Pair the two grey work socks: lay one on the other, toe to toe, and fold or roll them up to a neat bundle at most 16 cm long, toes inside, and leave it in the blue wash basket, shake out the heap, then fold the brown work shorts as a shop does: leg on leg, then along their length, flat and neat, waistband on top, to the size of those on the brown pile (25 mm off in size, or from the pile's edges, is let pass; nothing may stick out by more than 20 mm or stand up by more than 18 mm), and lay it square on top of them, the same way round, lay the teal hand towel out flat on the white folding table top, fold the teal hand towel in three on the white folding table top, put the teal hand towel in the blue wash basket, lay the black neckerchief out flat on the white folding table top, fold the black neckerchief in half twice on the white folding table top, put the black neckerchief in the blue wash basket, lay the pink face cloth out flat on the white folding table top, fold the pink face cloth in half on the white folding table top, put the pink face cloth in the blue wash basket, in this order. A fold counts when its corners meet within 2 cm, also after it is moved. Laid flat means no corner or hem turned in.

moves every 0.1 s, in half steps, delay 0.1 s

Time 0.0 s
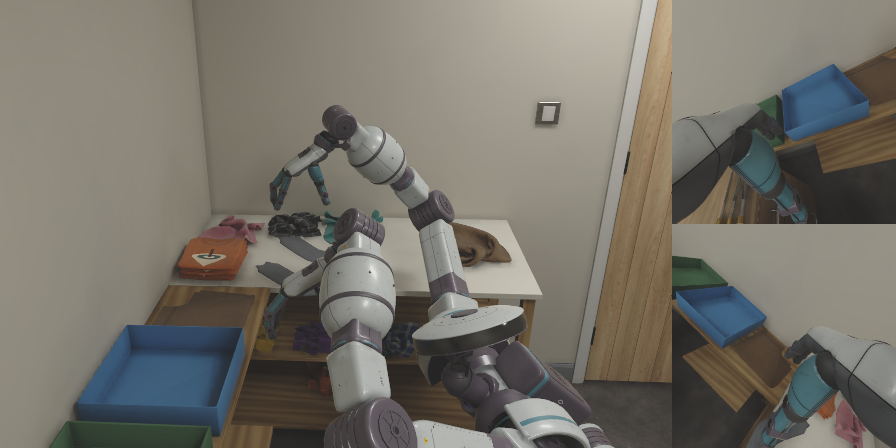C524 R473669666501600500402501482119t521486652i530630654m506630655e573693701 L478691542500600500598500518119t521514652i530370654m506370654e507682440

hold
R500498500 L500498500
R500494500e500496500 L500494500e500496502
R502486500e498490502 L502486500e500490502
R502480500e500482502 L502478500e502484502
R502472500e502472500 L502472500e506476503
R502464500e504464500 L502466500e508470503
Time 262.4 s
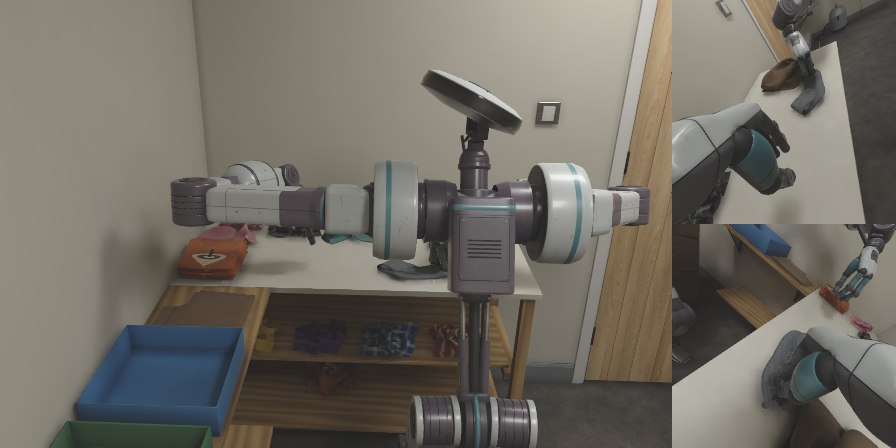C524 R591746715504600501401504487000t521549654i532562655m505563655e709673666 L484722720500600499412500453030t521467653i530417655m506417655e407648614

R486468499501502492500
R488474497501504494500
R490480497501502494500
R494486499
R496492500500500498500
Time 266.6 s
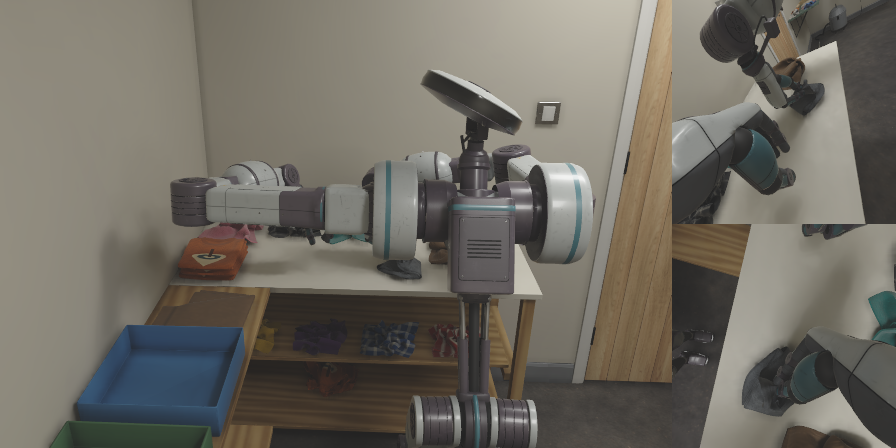C524 R548739723567567468439574529000t521550654i532562655m505563655e632655700 L484723720500600499412500453030t521467653i530417655m506417655e407648614

hold
hold
hold
hold
R498500502
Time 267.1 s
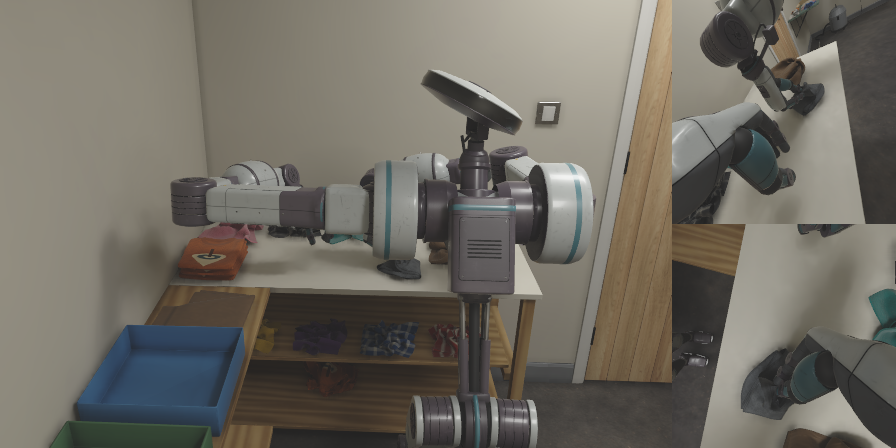C524 R548739723567567467440574530000t521550654i532562655m505563655e631656700 L484723720500600499412500453030t521467653i530417655m506417655e407648614

R496500502
R494500503
R492500503e490494501
R490500505500502500500
R488500505
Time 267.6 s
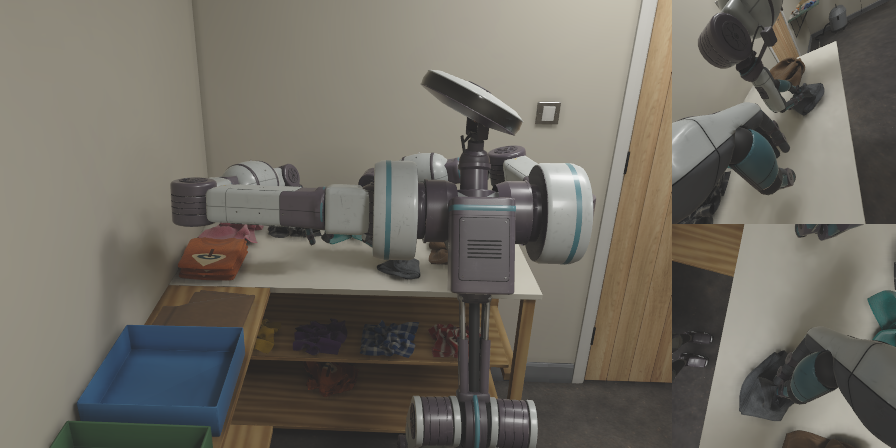C524 R546739724566567467440574530000t521550654i532562655m505563655e629655700 L484723720500600499412500453030t521467653i530417655m506417655e407648614

R487500507
R487500507502502500500e490516497
R488500505e494524495
R490500503e494526495
R492500503e494522497
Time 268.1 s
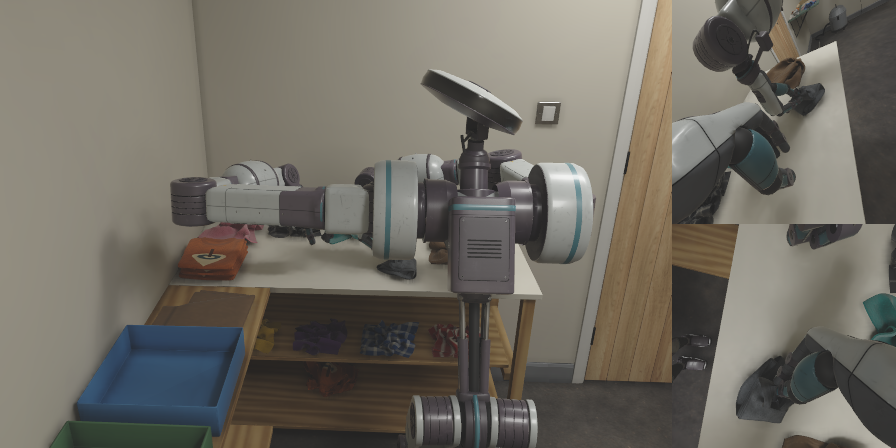C524 R543739725566567466440574531000t521550654i532562655m505563655e626659699 L484723720500600499412500453030t521467653i530417655m506417655e407647614

R494500501500502500500e496520498
hold
R500498502500500500500
R502502500
hold
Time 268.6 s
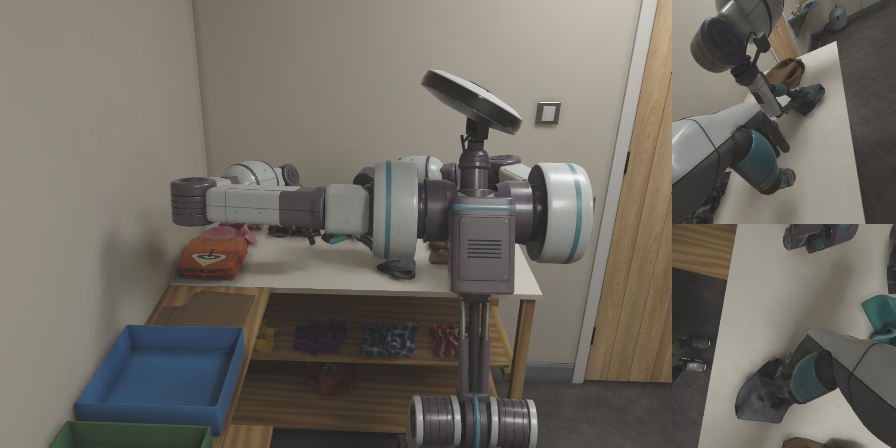C524 R542739726566567466440574531000t521550654i532562655m505563655e626662699 L484723720500600499412500453030t521467653i530417655m506417655e407648614

hold
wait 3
R498504500502500504500
R498508500503500506500
R498512500503500508500
R500510502503502508500
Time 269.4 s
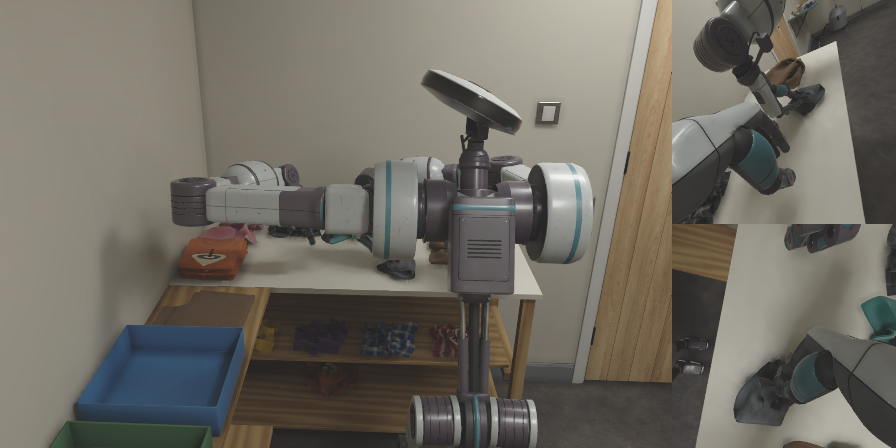C524 R542741726563570467438571532000t521550654i532562655m505563655e628663699 L484723720500600499412500453030t521467653i530417655m506417655e407648614

R500506500
R500502500502500502500
hold
hold
hold
Rt505535484m501488494
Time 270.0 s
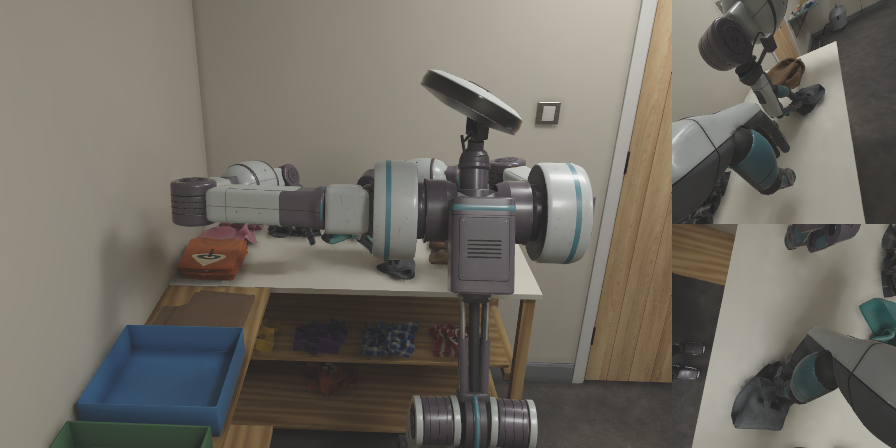C524 R542742726561572468436569534000t521550654i532562655m505563655e630664699 L484723720500600499412500453030t521467653i530417655m506417655e407648614

R500498502t503523490i497489494m501496496
Rt501499498i498510501m501512500
R498498502502500502500t501481500i499520500m501519500
R498498500t502478500i499520500m501516499
R500496500502500502500i499516499m500514500
R500496502t500493500i499507500m500507501
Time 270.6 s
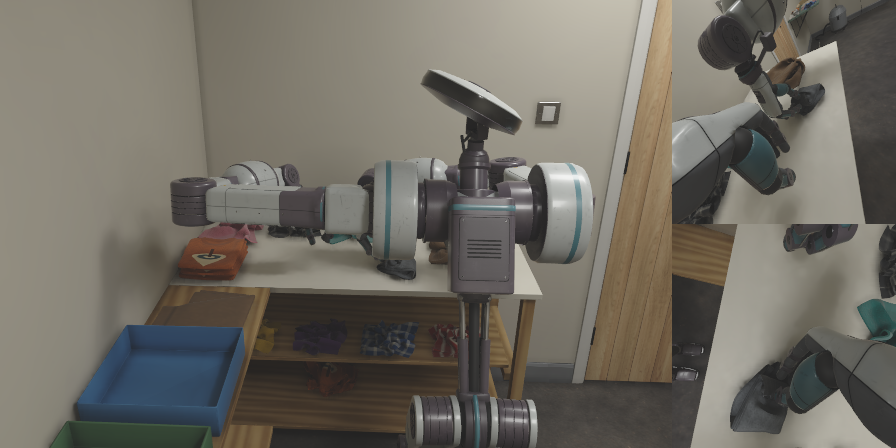C524 R541741726561573468436568534028t521533653i530582655m506581654e630663699 L484723720500600499412500453030t521467653i530417655m506417655e407648614

R500496502502500502500t500499500i500501500m500503501
hold
R500498500500500502500
hold
hold
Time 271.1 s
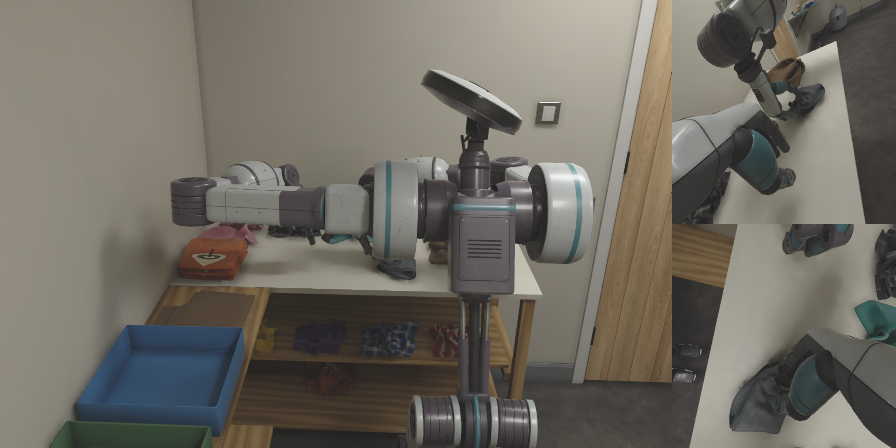C524 R541741726560574469435567535035t522530653i530585655m506586655e631663699 L484723720500600499412500453030t521467653i530417655m506417655e407648614

hold
hold
R498494500502500504500
R498488500503500508500
R500482500507500513500
R502480500509502515500
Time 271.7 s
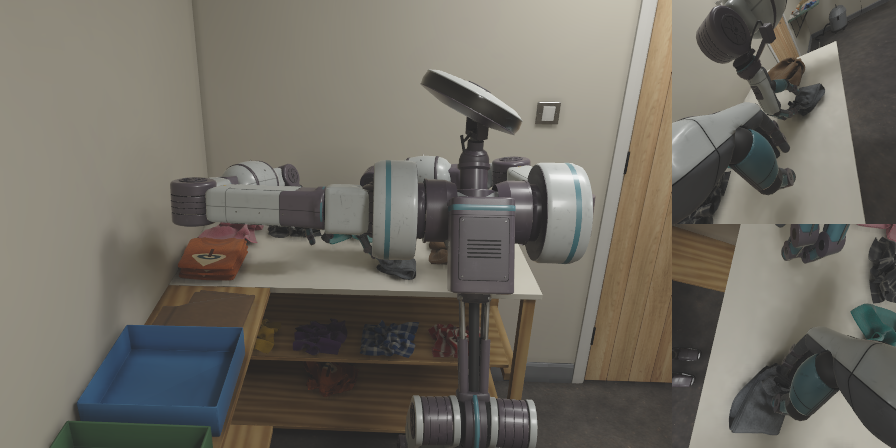C524 R541739726556578471431563536035t522530653i530585655m506586655e635663699 L484723720500600499412500453030t521467653i530417655m506417655e407648614

R502476498510502519500
R504478498512500523500
R506482497512500525500
R510486495512500525500e565504490
R512486495512500523500
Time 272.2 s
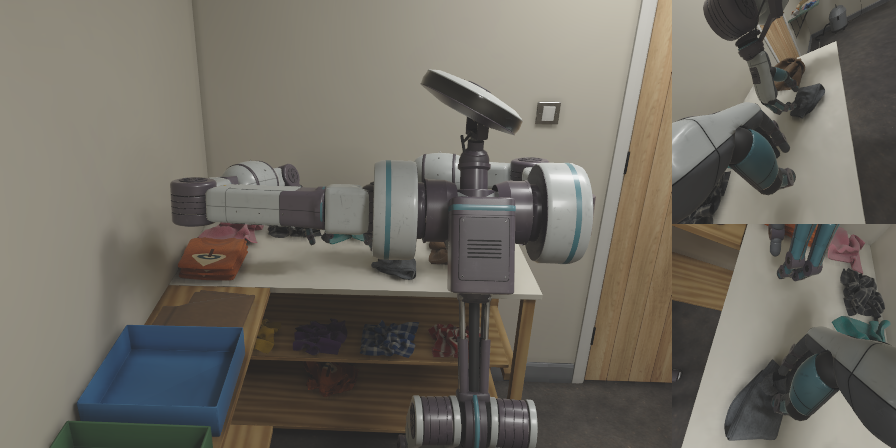C524 R541734726539590480421544542035t522530653i530585655m506586655e650663697 L484723720500600499412500453030t521467653i530417655m506417655e407647614

R515488493512500523500
R517490491512500525500
R521492490512500525500
R525492488512500523500
R527494486512500523500
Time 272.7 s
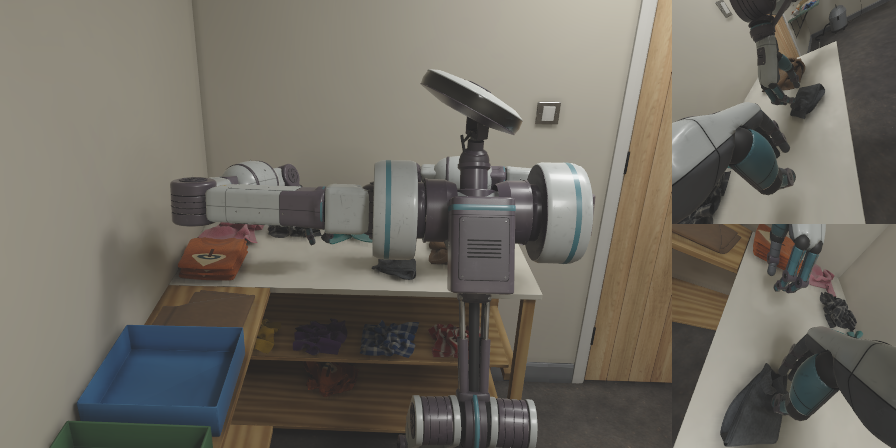C524 R545732724519598491414521546035t522530653i530585655m506586655e668667692 L484723720500600499412500453030t521467653i530417655m506417655e407647614

R525496486510500523500
R525498488508500519500
R519500490507500515500
R513500493505500510500
R506500497
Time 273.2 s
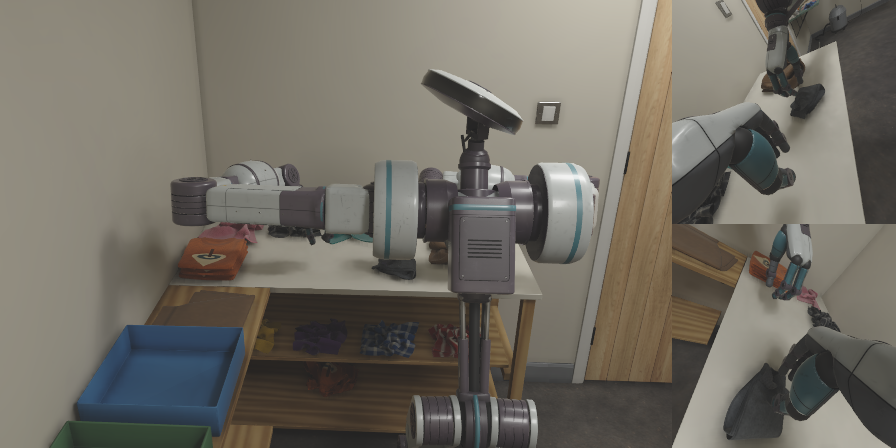C524 R550731722503600498412504547035t522530653i530585655m506586655e682673685 L484723720500600499412500453030t521467653i530417655m506417655e407647614

hold
hold
R512494497500502500500e512490497 L502500500500498500500t500501500i500499500m500499500
R527486494500504500500 L504500498t500504500i500495500m500496500
R543476490500508502500 L510498499502496502500t500508500i500492500m500492500
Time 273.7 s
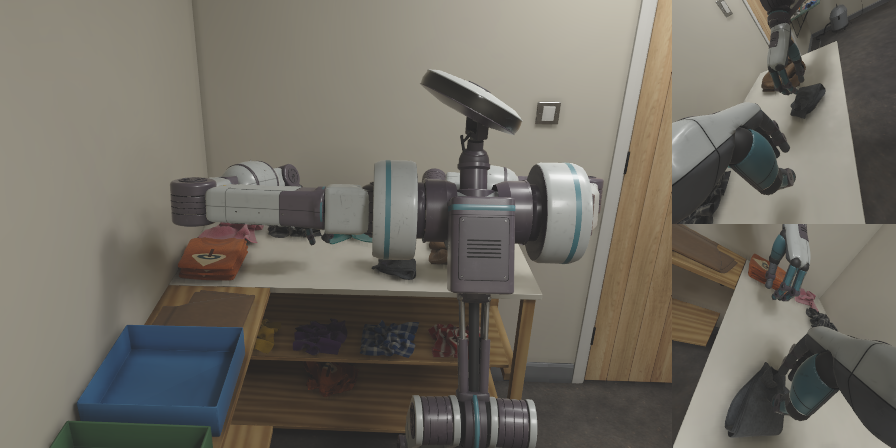C524 R553730721503600499413503548035t522530653i530585655m506586655e685672683 L484723720500600499412500453033t521468653i530415655m506415655e407648614

R556468485500512502500 L516498499502494502500t500510500i500490500m500490500
R572462484502514502500 L524500500500492500500t500511500i500489500m500489500
R580462483502514502500e574476456 L528500498500490500500t500511500i500489500m500489500
R584464485502516502500e575472452 L532500499502490500500t500511500i500489500m500489500
R585464488500516502500 L536500499502490500500t500512500i500489500m500489500
